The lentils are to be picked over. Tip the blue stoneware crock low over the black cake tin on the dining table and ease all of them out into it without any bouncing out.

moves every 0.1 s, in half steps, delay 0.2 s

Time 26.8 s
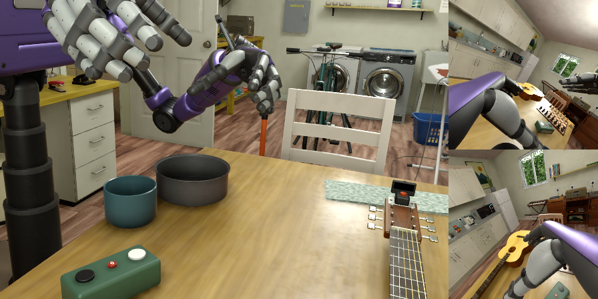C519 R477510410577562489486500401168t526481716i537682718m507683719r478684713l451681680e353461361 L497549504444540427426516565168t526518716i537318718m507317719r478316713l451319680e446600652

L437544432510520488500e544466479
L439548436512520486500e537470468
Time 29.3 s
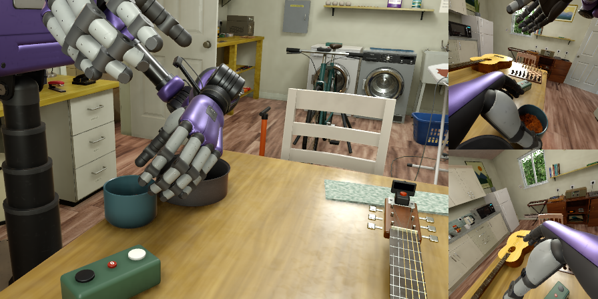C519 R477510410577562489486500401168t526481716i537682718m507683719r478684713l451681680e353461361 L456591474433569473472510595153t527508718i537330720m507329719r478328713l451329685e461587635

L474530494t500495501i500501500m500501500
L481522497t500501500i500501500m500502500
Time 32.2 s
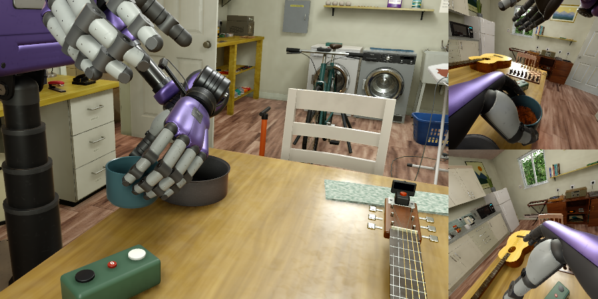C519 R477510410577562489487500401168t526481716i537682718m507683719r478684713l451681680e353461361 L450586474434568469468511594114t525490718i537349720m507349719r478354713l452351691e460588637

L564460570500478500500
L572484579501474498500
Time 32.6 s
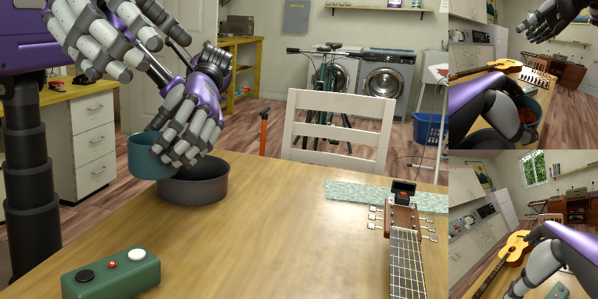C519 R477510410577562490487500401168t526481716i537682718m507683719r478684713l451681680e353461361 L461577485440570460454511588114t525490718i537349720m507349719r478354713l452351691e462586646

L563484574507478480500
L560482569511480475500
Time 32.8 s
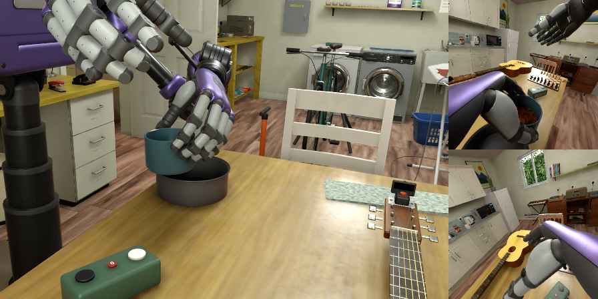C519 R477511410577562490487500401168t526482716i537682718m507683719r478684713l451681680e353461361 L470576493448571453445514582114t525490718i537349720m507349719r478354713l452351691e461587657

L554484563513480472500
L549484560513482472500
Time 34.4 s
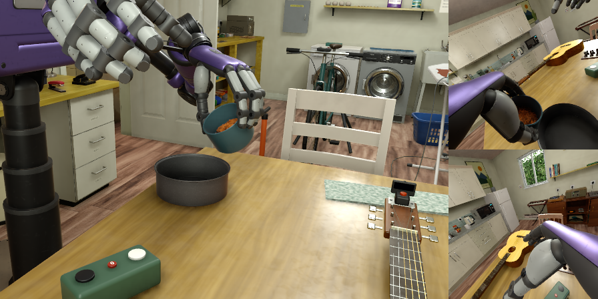C519 R477510410577562489486500401168t526481716i537682718m507683719r478684713l451681680e353461361 L502573525515594469427532561114t527490718i536349720m506350719r478354713l452351691e467576675

hold
L497494500501500498500
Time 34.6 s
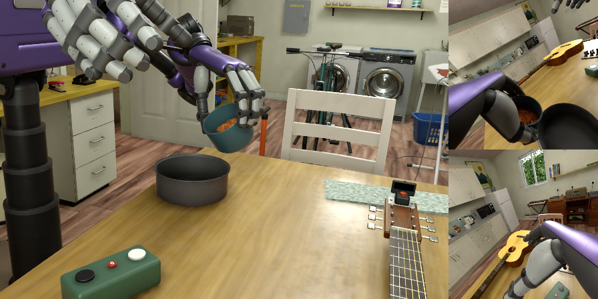C519 R477510410577562489486500401168t526481716i537682718m507683719r478684713l451681680e353461361 L502573526515594469427532561114t527490718i536349720m506350719r478354713l452351691e467576675

L496494499504502495500
L494496498507504488500t499475499i501512500
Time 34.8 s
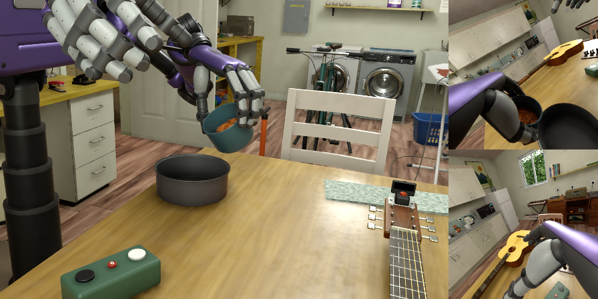C519 R477510410577562489486500401168t526481716i537682718m507683719r478684713l451681680e353461361 L502573526515594469427532561114t527490718i536349720m506350719r478354713l452351691e467576675

L490500494514506480500
L484504491519508474500
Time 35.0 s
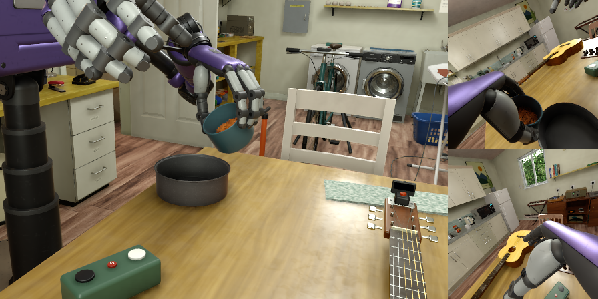C519 R477510410577562489486500401168t526481716i537682718m507683719r478684713l451681680e353461361 L502573525517594471429532562114t527490718i536349720m506350719r478354713l452351691e468576674

L481508492520510470500
L479510490520512470500
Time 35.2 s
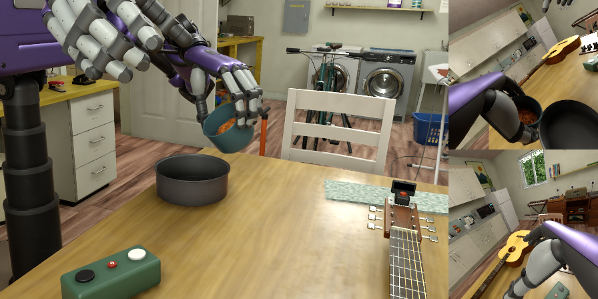C519 R477510410577562489486500401168t526481716i537682718m507683719r478684713l451681680e353461361 L501574525527594477434535567114t527490718i537349720m507349720r478354713l452351691e470574671

L479510490519514471500
L479510488518514473500
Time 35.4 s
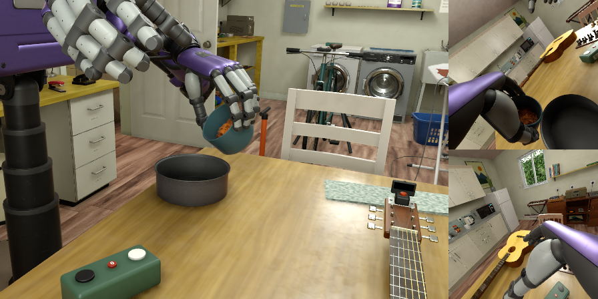C519 R477511410577562489486500401168t526482716i537682718m507683719r478684713l451681680e353461361 L500575524534592481439537570114t527490718i537349720m507349720r478354713l452351691e470574671

L482512487518512476500e511490491
L483512489515510479500e509492492
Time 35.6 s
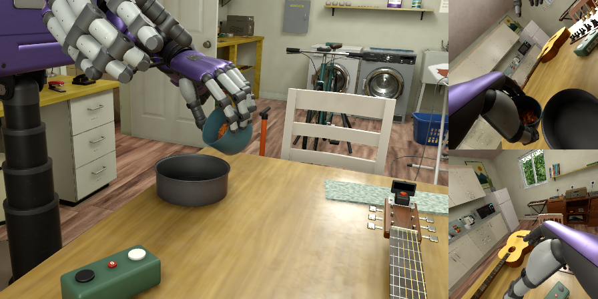C519 R477510410577562489486500401168t526482716i537682718m507683719r478684713l451681680e353461361 L499577523546588486449539577114t527490718i537349720m507349720r478354713l452351691e472573668

L485510493512508479500e507492495
L484510494511508481500e504496498
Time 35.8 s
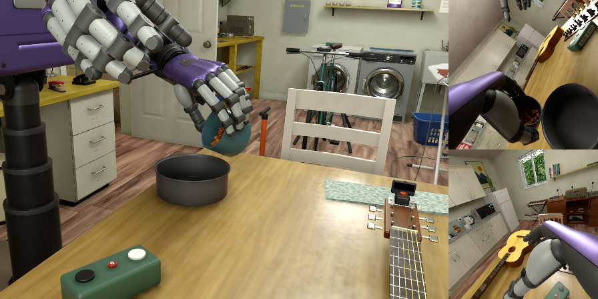C519 R477510410577562489486500401168t526481716i537682718m507683719r478684713l451681680e353461361 L498578522552585489454539580114t527490718i537349720m507350720r478354713l452351691e472573667

L484506494509508484500e503496500
L485506493509508486500t500474499m500509499r500501500e502496501
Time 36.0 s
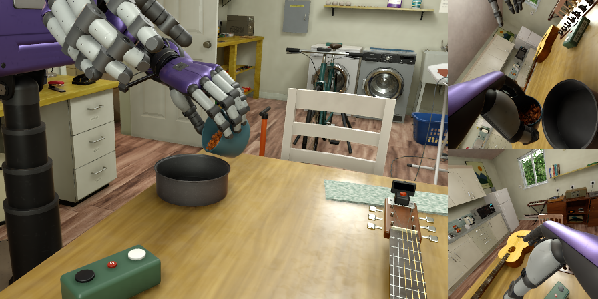C519 R477510410577562489486500401168t526481716i537682718m507683719r478684713l451681680e353461361 L497579522560579492460539583114t527490718i537349720m507350720r478354713l452351691e472573665

L487506494507506488500e502496501
L487506497507506488500e503496503
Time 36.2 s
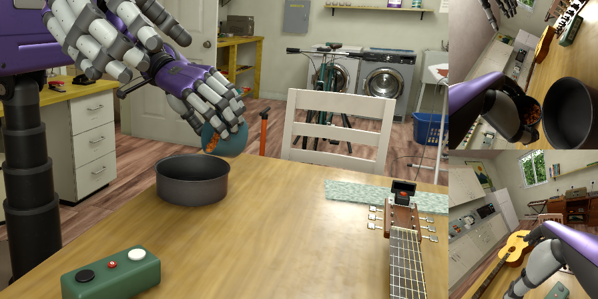C519 R477510410577562489486500401168t526482716i537682718m507683719r478684713l451681680e353461361 L496580521564576492465539585114t528490718i537349720m507350720r478354713l452351691e472573665

L487506497507506488500e503496503
L488504495507506485500e503496503
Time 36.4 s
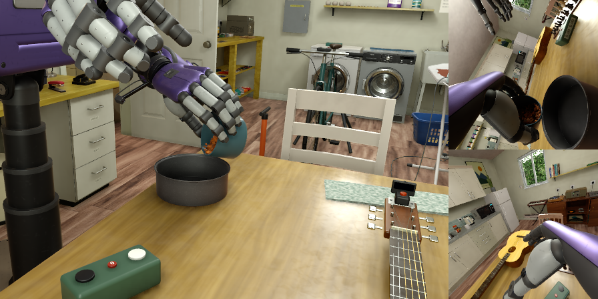C519 R477510410577562489486500401168t526481716i537682718m507683719r478684713l451681680e353461361 L495581520567574493467538586114t528490718i537349720m507349720r478355713l452351691e472573665

L488504495507506485500e502496501
L487506497507504485500e502498501
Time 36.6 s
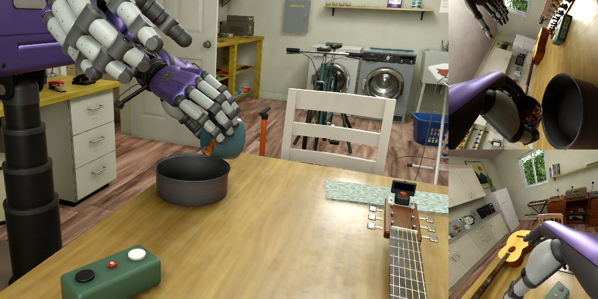C519 R477510410577562489486500401168t526481716i537682718m507683719r478684713l451681680e353461361 L495582520570571493471538588114t528490718i537349720m507349720r478355713l452351691e472573665

L487504497507504485500e503496503
L487502497506506487500e505494504
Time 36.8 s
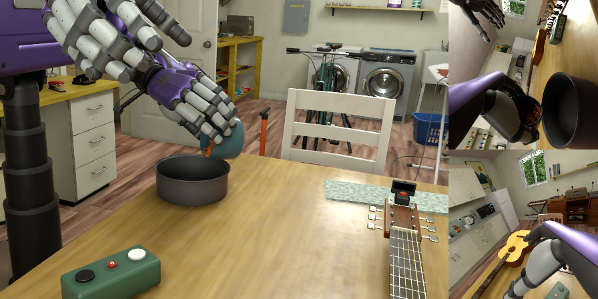C519 R477510410577562489486500401168t526481716i537682718m507683719r478684713l451681680e353461361 L494582519574567494474537589114t528490718i537349720m507349720r478355713l452351691e472574664

L487500497506506487500e505494504
L487500497507504485500e504496501
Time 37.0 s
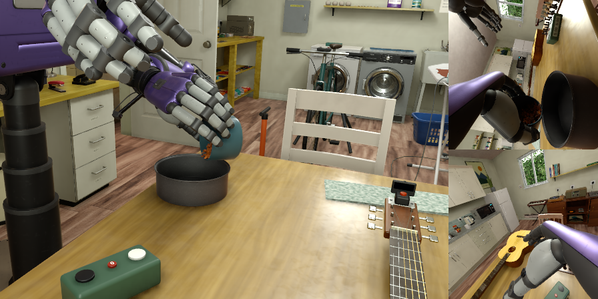C519 R477510410577562489486500401168t526481716i537682718m507683719r478684713l451681680e353461361 L493583519578562494478537590114t529490718i537349720m507349720r478355713l452351691e472574664

L487498497507504485500e504494501
L486498498507506485500e505492504
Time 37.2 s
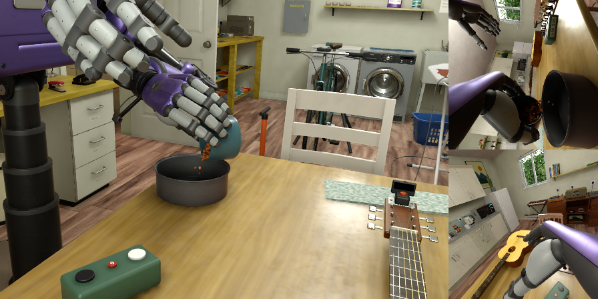C519 R477510410577562489487500401168t526481716i537682718m507683719r478684713l451681680e353461361 L492583519582557493482536592114t529490718i537349720m507349720r478355713l452351691e472574664

L486500498506506487500e505492507
L488500498504504485500e503494505
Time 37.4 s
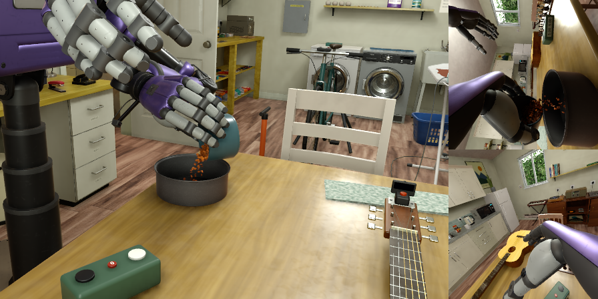C519 R477510410577562489486500401168t526481716i537682718m507683719r478684713l451681680e353461361 L491583518585552493486535593114t529490718i537349720m507349720r478355713l452351691e472574664

L488500498506504484500e503494505
L486500498507506485500e505494507
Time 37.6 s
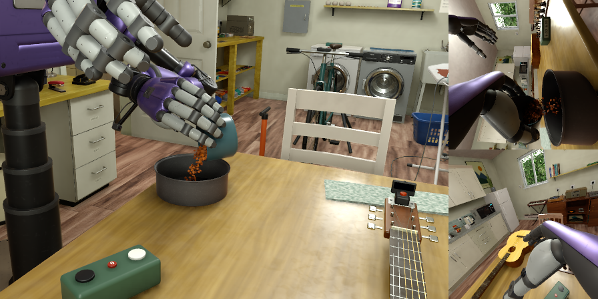C519 R477510410577562489487500401168t526481716i537682718m507683719r478684713l451681680e353461361 L490583518588548492489534593114t529490718i537349720m507349720r478355713l452351691e472574664

L486500498506506487500e505494507
L488500498504506485500e505492507
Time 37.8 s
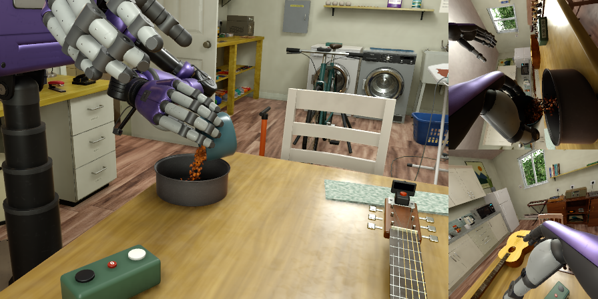C519 R477510410577562489486500401168t526481716i537682718m507683719r478684713l451681680e353461361 L490583518590544492492533594114t529489718i537349720m507349720r478355713l452351691e471574664

L488500498504504485500e505492507
L487502500506504487500e503492505
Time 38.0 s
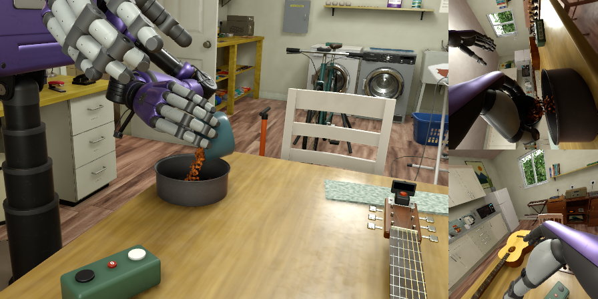C519 R477510410577562489487500401168t526481716i537682718m507683719r478684713l451681680e353461361 L488583517592538490497532595114t529489718i537349720m507349720r478355713l452351691e471574665

L488502498506504484500e505492507
L490504499506506484500e504492508
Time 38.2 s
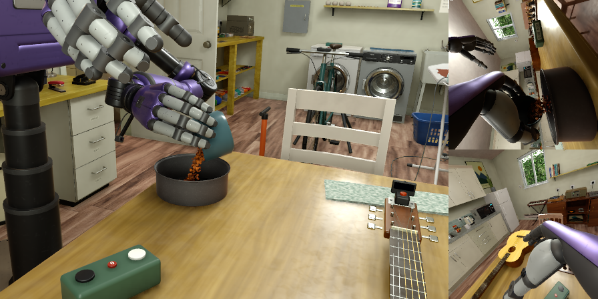C519 R477510410577562489486500401168t526481716i537682718m507683719r478684713l451681680e353461361 L488583517594533490500530595114t529489718i537349720m507349720r478355713l452351691e471574665

L489504501504506485500e504492511
L487502500504506485500e504492508
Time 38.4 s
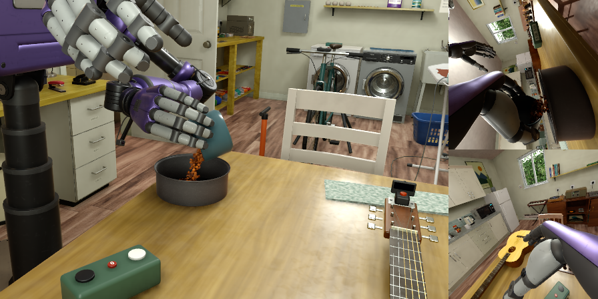C519 R477510410577562489487500401168t526481716i537682718m507683719r478684713l451681680e353461361 L487583517595528489503529596114t529489718i537349720m507349720r478355713l452351691e471574665

L487504500506506484500e504492508
L487506500506504484500e504492508
